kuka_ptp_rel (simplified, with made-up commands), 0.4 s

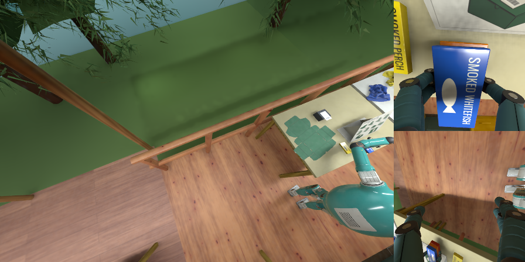R joints 127 45 -99 142 -108 75 128, 340 -55 141, 41 0 -91, -91 0 -41, 126, tips 0 -75 146, 12 74 147, -12 74 147. L joints 67 55 -36 71 -112 97 17, 578 355 48, 1 0 -100, 100 -8 1, 56, tips 0 41 145, 12 -33 147, -12 -33 147. Torso joints 449. Base. Camera -1201 797 1616, 12 37 -92, 89 -45 -7

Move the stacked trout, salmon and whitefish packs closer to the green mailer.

R: PTP_REL {A1 -0.03, A2 0.08, A3 -0.03, A4 0.02, A5 -0.05, A6 -0.03, A7 -0.04}
L: PTP_REL {A1 -1.20, A2 -1.42, A3 -1.06, A4 -1.82, A5 -1.08, A6 -2.74, A7 -0.73}
L: GRIP(41.3)
